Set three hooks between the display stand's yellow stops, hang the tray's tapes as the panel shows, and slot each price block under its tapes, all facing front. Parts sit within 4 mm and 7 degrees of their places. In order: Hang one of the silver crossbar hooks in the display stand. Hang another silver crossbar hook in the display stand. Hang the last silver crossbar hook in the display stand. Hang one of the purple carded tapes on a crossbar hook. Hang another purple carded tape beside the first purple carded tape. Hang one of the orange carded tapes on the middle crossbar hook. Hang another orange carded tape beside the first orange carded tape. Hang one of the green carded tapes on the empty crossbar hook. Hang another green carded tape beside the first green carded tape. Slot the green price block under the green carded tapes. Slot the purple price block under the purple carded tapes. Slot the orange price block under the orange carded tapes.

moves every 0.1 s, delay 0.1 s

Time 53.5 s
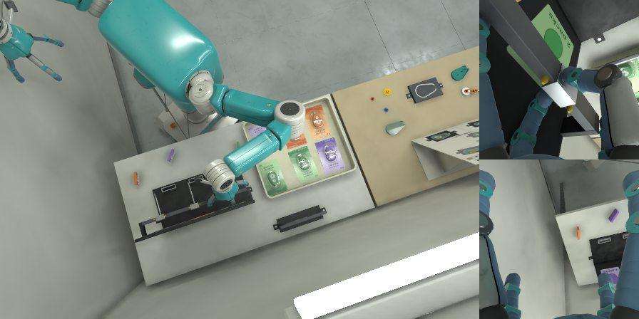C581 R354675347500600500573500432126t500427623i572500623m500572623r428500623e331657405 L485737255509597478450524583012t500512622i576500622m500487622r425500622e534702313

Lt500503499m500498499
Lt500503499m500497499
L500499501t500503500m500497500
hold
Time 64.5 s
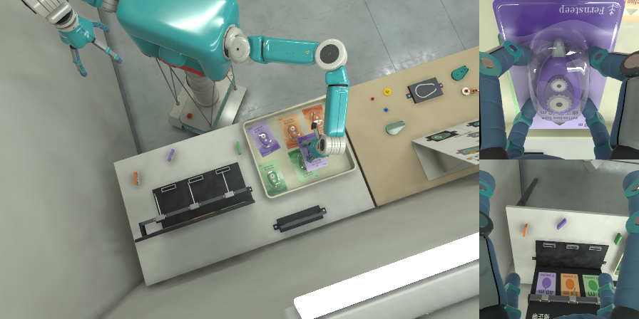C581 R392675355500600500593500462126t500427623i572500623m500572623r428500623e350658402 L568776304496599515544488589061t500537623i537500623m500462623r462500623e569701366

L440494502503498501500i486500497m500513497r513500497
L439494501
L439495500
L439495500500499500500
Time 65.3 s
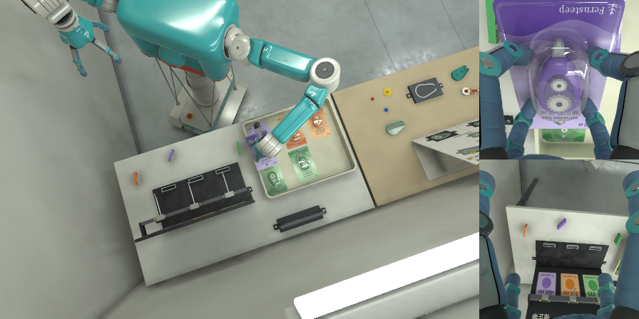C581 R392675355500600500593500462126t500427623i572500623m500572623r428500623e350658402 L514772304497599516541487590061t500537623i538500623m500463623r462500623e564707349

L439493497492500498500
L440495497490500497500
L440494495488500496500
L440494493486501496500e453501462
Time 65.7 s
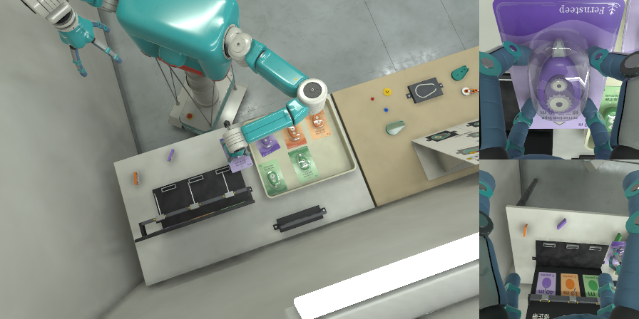C581 R391675355500600500593500462126t500427623i572500623m500572623r428500623e350657402 L488771302501600504541496591061t500537623i538500623m500463623r462500623e552710332

L440494492484501495500e445500464
L441493490481501494500e440500468
L441494488479501494500
L442495486478501493500
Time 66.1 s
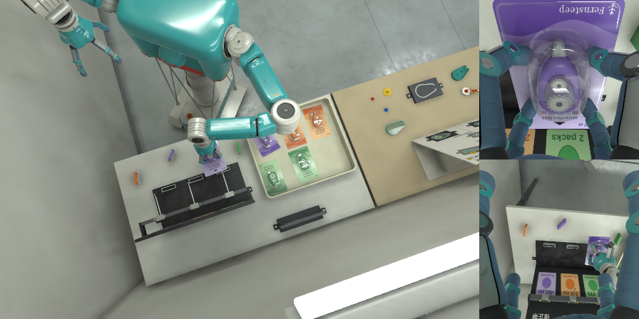C581 R391675355500600500593500462126t500427623i572500623m500572623r428500623e350658402 L461768297510597479543515589061t500537623i538500623m500463623r462500623e528711316

L443496483476502492500
L445497480474502492500
L447498478474502492500
L452499477476502493500e440503506
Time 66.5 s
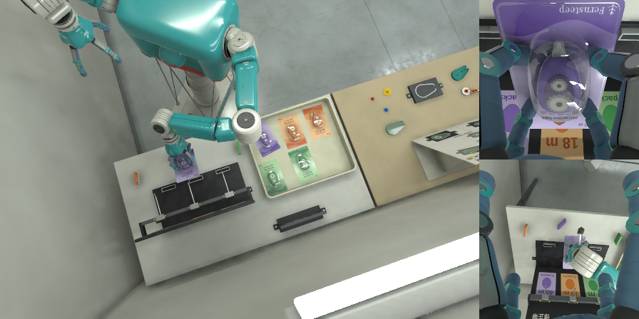C581 R391675355500600500593500462126t500427623i572500623m500572623r428500623e350658402 L436767288520581445548540578061t500537623i538500623m500463623r462500623e497711310

L460501478479502494500e450504509
L469501482484501495500
L478502486490500497500
L487500491494501498500
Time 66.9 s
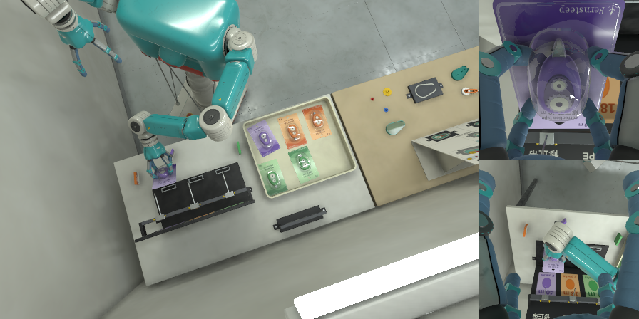C581 R391675355500600500593500462126t500427623i572500623m500572623r428500623e350658402 L418767278525558423555557561061t500537623i538500623m500463623r462500623e473713313

L495500496497501499500
hold
hold
hold
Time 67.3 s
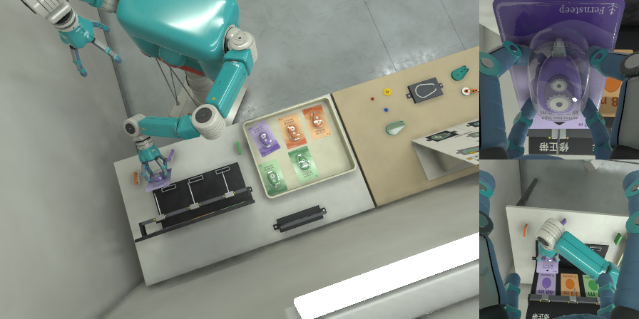C581 R391675355500600500593500462126t500427623i572500623m500572623r428500623e350658402 L414767275526553419556560557061t500537623i538500623m500463623r462500623e469715314

hold
hold
hold
L501498501
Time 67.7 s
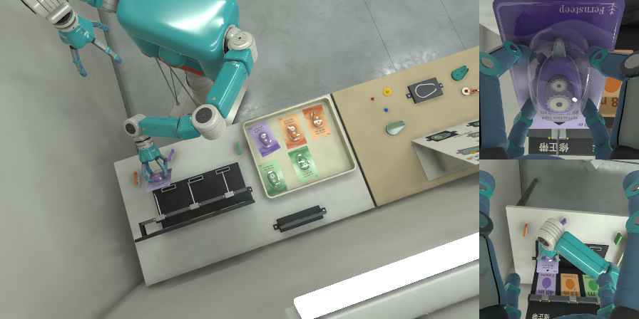C581 R391675355500600500593500462126t500427623i572500623m500572623r428500623e350658402 L414767275526553419556560557061t500537623i538500623m500463623r462500623e469715314

hold
hold
hold
L501487498499500499500
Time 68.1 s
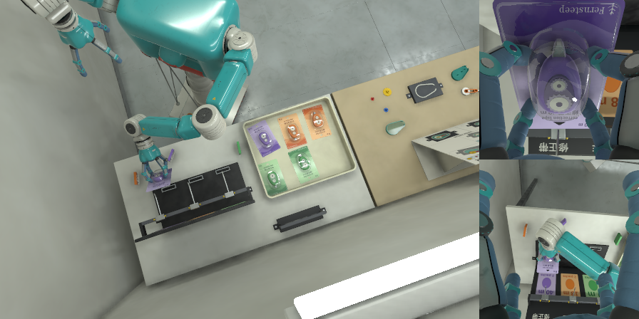C581 R391675355500600500593500462126t500427623i572500623m500572623r428500623e350658402 L414767275526553419556560557061t500537623i538500623m500463623r462500623e469715314

L501475495498499499500
L501469494497499498500
L501469494497499498500
L501475495498499499500
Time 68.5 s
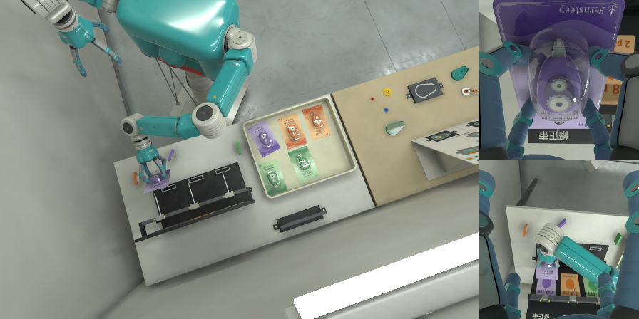C581 R391675355500600500593500462126t500427623i572500623m500572623r428500623e350658402 L415759273527551418557560556061t500537623i538500623m500463623r462500623e470711315

L501483496498500499500
L502493494497500499500e500496501
L503501493496500498500e500498501
L503503494496500499500
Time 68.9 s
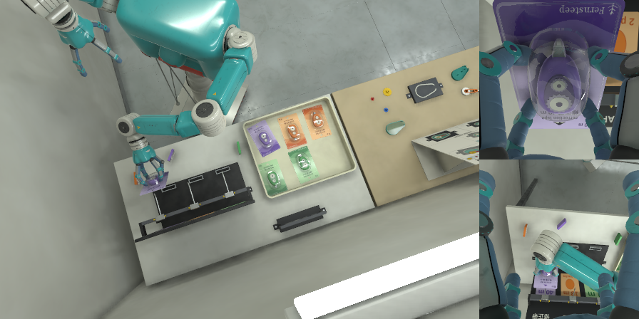C581 R391675355500600500593500462126t500427623i572500623m500572623r428500623e350658402 L415752270529547417557561554061t500537623i538500623m500463623r462500623e470707316

L503503495497500499500
L503504494496500499500
L503506492494500498500
L504508489490500497500
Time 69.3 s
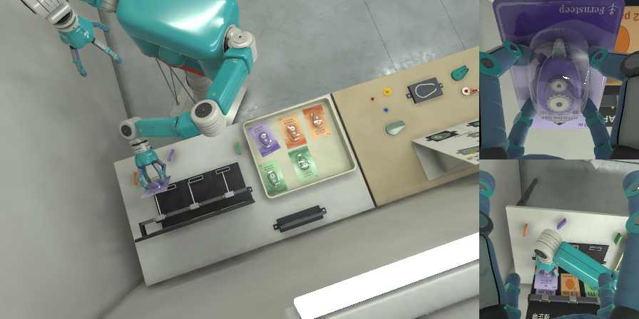C581 R391675355500600500593500462126t500427623i572500623m500572623r428500623e350658402 L416754267530542414559563551061t500537623i538500623m500463623r462500623e470708315

L506509486487500496500
L507508481485500495500
L508506477484500495500
L510505474483500494500
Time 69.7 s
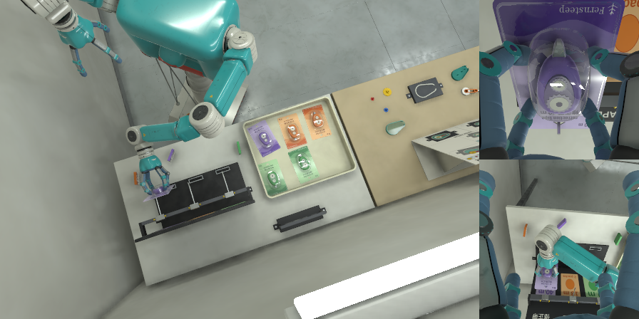C581 R391675355500600500593500462126t500427623i572500623m500572623r428500623e350658402 L419757260532523408563568539061t500537623i538500623m500463623r462500623e468714315

L511504471482500494500
L511503471481500494500
L510502474482501494500
L506501484489501496500
